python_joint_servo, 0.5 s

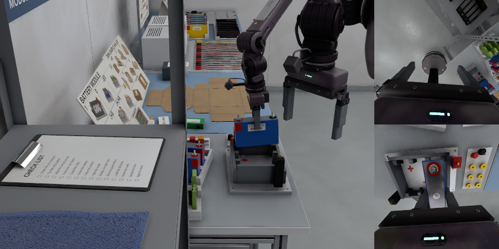R joints 68 117 -110 121 -54 -7 -52, 160 -475 167, -6 6 -100, -64 -77 0, 40. L joints 121 5 -112 78 -79 34 161, 513 -6 437, 0 0 -100, 0 -100 0, 110. Torso joints 915. Base. Camera 1227 492 829, -56 -71 -42, -78 63 -2
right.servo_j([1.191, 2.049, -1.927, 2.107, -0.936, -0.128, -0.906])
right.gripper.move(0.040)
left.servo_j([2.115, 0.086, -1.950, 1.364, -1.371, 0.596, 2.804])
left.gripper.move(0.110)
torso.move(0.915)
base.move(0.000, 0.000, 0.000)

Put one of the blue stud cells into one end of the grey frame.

right.servo_j([1.211, 2.040, -1.955, 2.092, -0.930, -0.133, -0.914])
right.gripper.move(0.030)
left.servo_j([2.116, 0.089, -1.948, 1.368, -1.371, 0.594, 2.805])
